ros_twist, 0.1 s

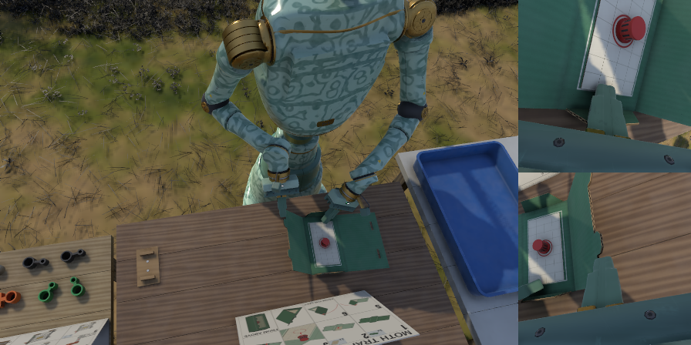R 345 -198 902, 64 -4 -77, -17 -98 -9, 0. L 381 -41 818, 26 -56 -79, -16 -83 53, 0. Base. Camera 723 -454 1972, -44 19 -88, 30 95 5

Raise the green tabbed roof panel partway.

right_twist: {linear: {x: 0.019, y: 0.113, z: 0.060}, angular: {x: 0.66, y: 0.10, z: 0.23}}
right_gripper: {position: 0.000}
left_twist: {linear: {x: 0.000, y: 0.000, z: 0.000}, angular: {x: 0.00, y: 0.00, z: 0.00}}
left_gripper: {position: 0.000}
cmd_vel: {linear: {x: 0.000, y: 0.000}, angular: {z: 0.00}}
